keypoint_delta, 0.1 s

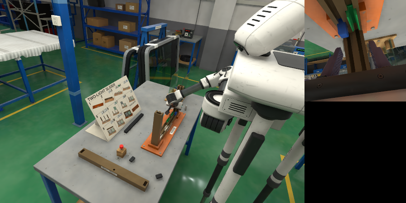R 246 718 1092, 31 71 63, -90 0 44, 55. Base. Camera 804, 5 53 85, 100 -9 0

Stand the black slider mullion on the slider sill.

R482475482488509496504509488 B500500500
